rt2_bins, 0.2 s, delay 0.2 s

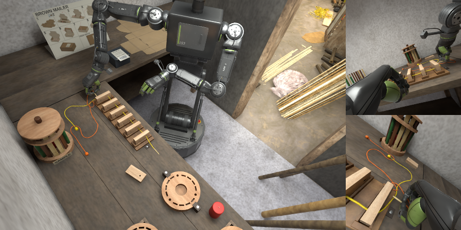R 387 -499 30, 6 7 -100, 81 -58 0, 0, tips 18 38 106, 19 52 107, 6 45 63, -11 42 56, -22 41 51. L 338 -216 75, 40 -49 -77, -76 29 -58, 0, tips 16 -41 124, 24 -50 125, 6 -50 125, -10 -41 60, -22 -40 55. Base. Camera 1202 59 1001, -63 -6 -77, -20 97 9

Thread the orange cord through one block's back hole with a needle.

0 131 133 128 128 128 129 255 128 128 128 128 128 128 128 128 128 128 128 128 128 128 128 128 128 128 128 128 128 255 128 128 128 128 128 128 128 128 128 128 128 128 128 128 128 128 128 128
